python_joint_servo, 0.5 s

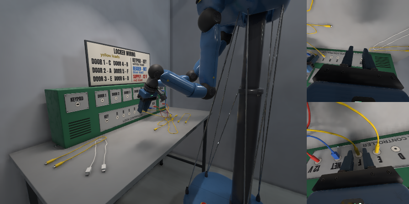R joints -33 35 53 -11 -71 35, 619 88 905, 34 1 -94, -1 100 1, 30. L joints 56 -6 122 26 -102 -56, 354 449 988, 47 -7 -88, 15 99 0, 30. Torso joints 780. Base. Camera -133 1027 1157, 57 -80 -17, -82 -58 -2
right.servo_j([-0.578, 0.607, 0.919, -0.191, -1.232, 0.607])
right.gripper.move(0.030)
left.servo_j([0.974, -0.103, 2.127, 0.450, -1.776, -0.976])
left.gripper.move(0.030)
torso.move(0.780)
base.move(0.000, 0.000, 0.000)

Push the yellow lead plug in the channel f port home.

right.servo_j([-0.579, 0.625, 0.874, -0.201, -1.213, 0.622])
right.gripper.move(0.000)
left.servo_j([0.975, -0.102, 2.125, 0.451, -1.776, -0.977])
